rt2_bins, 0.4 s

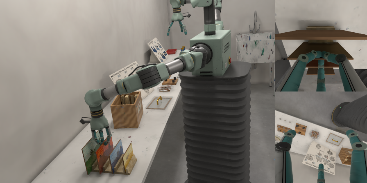R 371 -425 489, 0 0 -100, 0 100 0, 142, tips 0 -82 147, 71 41 147, -71 41 147. L 408 644 134, 0 -1 -100, 66 -75 0, 1, tips 0 8 146, 6 -2 146, -10 -6 147. Base. Camera -354 1520 786, 48 -81 -34, -87 -47 -13

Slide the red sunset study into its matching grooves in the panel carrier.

0 128 128 128 128 128 128 0 128 128 128 128 128 128 128 128 128 128 128 161 128 128 128 217 128 126 126 126 129 125 130 129 125 128 128 128
